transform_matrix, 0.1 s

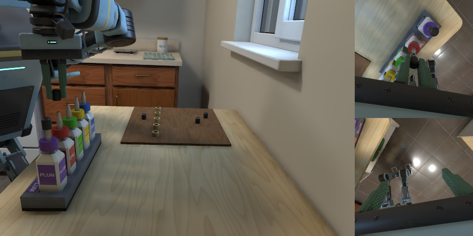R 358 -279 1041, 0 0 -100, 0 -100 0, 110. L 509 -6 1003, 0 0 -100, -42 -91 0, 17. Base. Camera 1062 -317 1153, -56 76 -32, 80 60 4
right matrix: 1.000 0.000 0.001 0.358 0.000 -1.000 0.000 -0.279 0.001 0.000 -1.000 1.041; gripper: 0.110
left matrix: 0.909 -0.417 -0.001 0.509 -0.417 -0.909 -0.002 -0.006 0.000 0.002 -1.000 1.003; gripper: 0.017
base: 0.000 0.000 0.000

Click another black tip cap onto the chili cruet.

right matrix: 1.000 0.000 0.000 0.358 0.000 -1.000 0.000 -0.279 0.000 0.000 -1.000 1.041
left matrix: 0.909 -0.418 -0.001 0.510 -0.418 -0.909 -0.002 -0.006 0.000 0.002 -1.000 0.991; gripper: 0.007
